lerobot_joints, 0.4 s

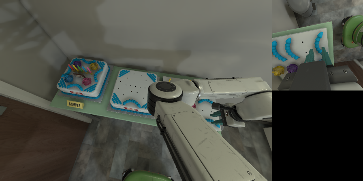R joints -32 62 100 107 -60 -90 12, 662 -186 54, 0 0 -100, -100 0 0, 28. Torso joints 505. Base. Head 10 64. Camera 503 206 579, 43 8 -90, 17 -99 0
{"j1.pos": -32.2, "j2.pos": 61.6, "j3.pos": 100.0, "j4.pos": 107.3, "j5.pos": -60.3, "j6.pos": -90.0, "j7.pos": 12.4, "grip.pos": 30, "t1.pos": 505.5, "forward.pos": 0.0, "left.pos": 0.0, "turn_left.pos": 0.0, "pan.pos": 9.9, "tilt.pos": 64.0}

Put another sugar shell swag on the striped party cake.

{"j1.pos": -31.8, "j2.pos": 61.0, "j3.pos": 100.3, "j4.pos": 106.4, "j5.pos": -59.5, "j6.pos": -89.3, "j7.pos": 12.6, "grip.pos": 30, "t1.pos": 505.5, "forward.pos": 0.0, "left.pos": 0.0, "turn_left.pos": 0.0, "pan.pos": 9.9, "tilt.pos": 64.0}
